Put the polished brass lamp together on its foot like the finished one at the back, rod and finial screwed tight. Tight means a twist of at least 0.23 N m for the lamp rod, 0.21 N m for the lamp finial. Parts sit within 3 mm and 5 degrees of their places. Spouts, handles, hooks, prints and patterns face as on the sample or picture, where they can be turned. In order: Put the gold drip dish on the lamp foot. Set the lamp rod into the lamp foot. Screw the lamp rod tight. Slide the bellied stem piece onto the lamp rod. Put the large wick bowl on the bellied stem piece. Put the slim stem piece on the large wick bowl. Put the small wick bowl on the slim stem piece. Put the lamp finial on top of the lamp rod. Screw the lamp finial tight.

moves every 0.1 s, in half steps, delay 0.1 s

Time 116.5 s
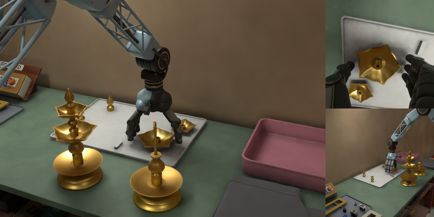C527 R491683555500600500404500529138t500418676i530578678m500580679r470578678e441537485

Rt500503499i500496499m500497499r500496499e502504502
Rt500503500i500496500m500497500r500496500
Rt500503500i500494500m500495500r500494500
Rt500504500i500494500m500495500r500494500
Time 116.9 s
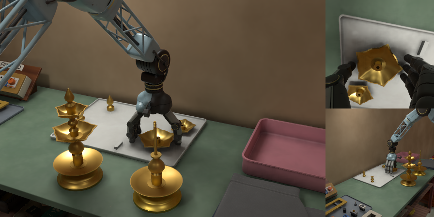C527 R491684555500600500404500529132t500421676i530573678m500576678r470573678e441537486

Rt500504500i500495500m500496500r500495500
Rt500504500i500494500m500501500r500494500
Rt500504500i500494500r500494500
Rt500504500i500494500r500494500
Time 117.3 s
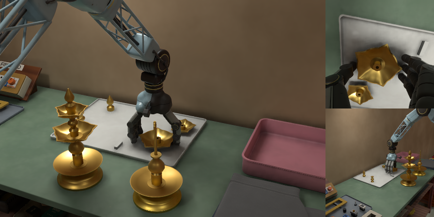C527 R491684555500600500404501529125t500425676i530566678m500573678r470566678e441537486

Rt500499500i500494500r500494500
Ri500494500r500494500
Ri500494500r500494500
Ri500494500r500494500
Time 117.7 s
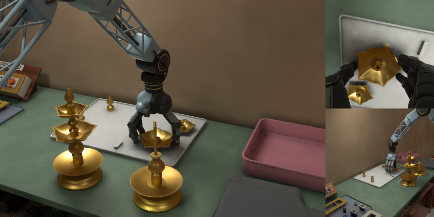C527 R491684555500600500404501529126t500425676i530559678m500574678r470559678e441537485

Ri500494500r500494500
Ri500494500r500494500
Ri500495500r500495500
Ri500495501r500495501
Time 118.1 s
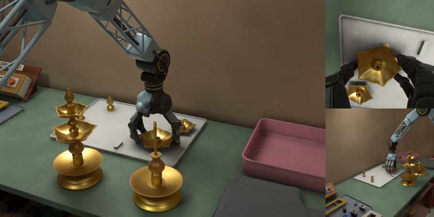C527 R491684555500600500404501529127t500425676i530552678m500574678r470552678e441537486

Ri500495500r500500501
Ri500495500r500501500
Rt500511500i500499499m500498500r500498499
Rt500518501i500496500m500494501r500494499
Rt500524500i500492499m500491501r500491499
